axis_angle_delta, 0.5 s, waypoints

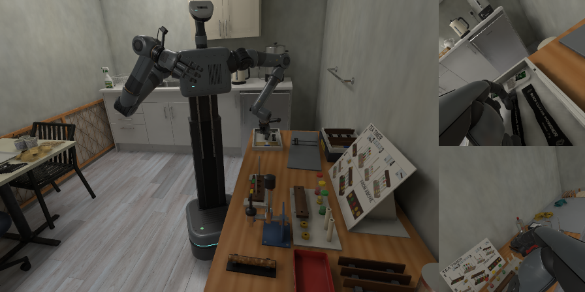R 513 -101 547, -6 83 -55, 100 6 -2, 96, tips 17 -13 122, 29 106 123, 6 107 125, -18 107 121. L 19 392 9, 1 1 -100, 95 -30 0, 26, tips 17 -17 107, 27 -75 109, 6 -44 75, -13 -40 67. Base. Camera 1488 -211 662, -90 17 -41, 21 98 -6

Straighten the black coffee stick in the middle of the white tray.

right position: 0.0 0.0 0.0; thumb: 0.0 0.0 0.0
left position: 0.4 -0.5 -0.1; rotation: 0.02 0.01 1.00 3.7; thumb: 0.1 0.0 0.1; index: 0.0 0.1 0.0; middle: 0.0 0.0 0.0; ring: 0.0 0.0 0.0
base: 0.0 0.0 0.0
